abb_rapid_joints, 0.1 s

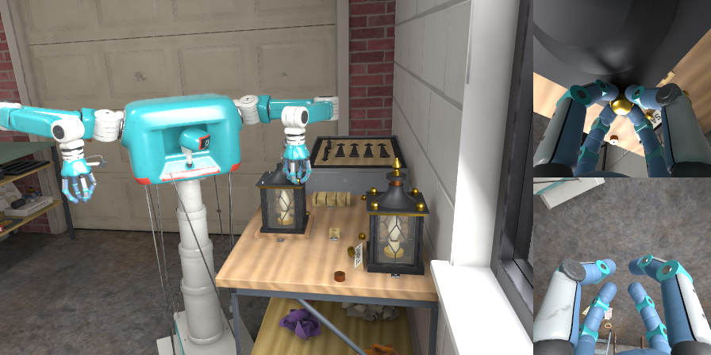R joints 70 100 -66 133 -78 81 -64, 317 -377 226, 0 0 -100, 40 -92 0, 22, tips 0 -18 123, 18 0 124, 0 18 124, -17 0 123. L joints 68 68 -59 108 -88 94 -170, 439 301 206, -1 0 -100, -73 69 1, 15, tips 0 14 122, 14 0 123, 0 -15 122, -15 0 122. Torso joints 527. Base. Camera 1685 -244 645, -90 32 -30, 35 94 -6
T_ROB_R: MoveAbsJ [69.6,99.8,-65.6,132.5,-78.1,81.3,-64.3], vmax, fine, tool0;
T_ROB_R: g_MoveTo 22.4;
T_ROB_R: Set_thumb [0.0,-17.8,123.2];
T_ROB_R: Set_index [18.3,0.0,123.5];
T_ROB_R: Set_middle [0.0,18.0,123.6];
T_ROB_R: Set_ring [-17.4,0.0,123.1];
T_ROB_L: MoveAbsJ [68.5,68.3,-58.5,108.0,-88.4,94.0,-169.6], vmax, fine, tool0;
T_ROB_L: g_MoveTo 15.5;
T_ROB_L: Set_thumb [0.0,13.7,121.9];
T_ROB_L: Set_index [14.1,0.0,122.7];
T_ROB_L: Set_middle [0.0,-15.2,122.1];
T_ROB_L: Set_ring [-14.9,0.0,122.1];
Set_torso [527.3];
Set_base [0.0,0.0,0.0];

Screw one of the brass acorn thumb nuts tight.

T_ROB_R: MoveAbsJ [69.6,99.9,-65.6,132.6,-78.1,81.3,-64.3], vmax, fine, tool0;
T_ROB_R: Set_thumb [0.0,-18.4,122.6];
T_ROB_R: Set_index [18.2,0.0,123.6];
T_ROB_R: Set_middle [0.0,17.9,123.7];
T_ROB_R: Set_ring [-17.8,0.0,123.2];
T_ROB_L: MoveAbsJ [68.6,68.4,-58.4,108.1,-88.2,94.1,-169.2], vmax, fine, tool0;
T_ROB_L: g_MoveTo 0.5;
T_ROB_L: Set_thumb [0.0,3.7,115.9];
T_ROB_L: Set_index [-1.9,0.5,113.1];
T_ROB_L: Set_middle [0.0,-0.2,113.1];
T_ROB_L: Set_ring [0.1,0.5,113.1];
Set_base [0.1,0.0,0.0];
